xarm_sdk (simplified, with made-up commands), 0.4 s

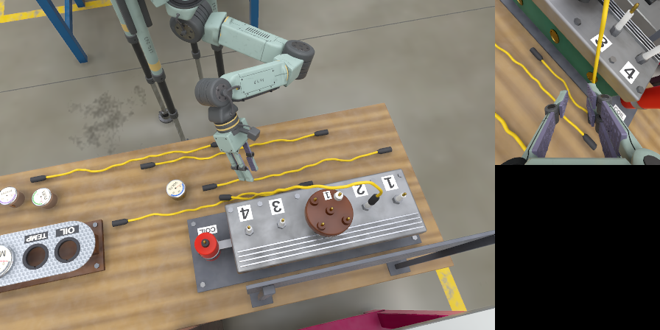R 743 -135 133, 61 -1 -79, 36 -89 29, 32. Base. Camera 1036 -333 1022, -32 21 -92, 57 82 -1
arm.set_servo_cartesian([742.6, -135.2, 133.0, 160.0, -32.5, 33.5])
arm.set_gripper_position(229)
base.move(0.0, 0.0, 0.0)

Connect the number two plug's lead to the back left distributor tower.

arm.set_servo_cartesian([714.0, -204.0, 84.6, 161.0, -19.7, 36.4])
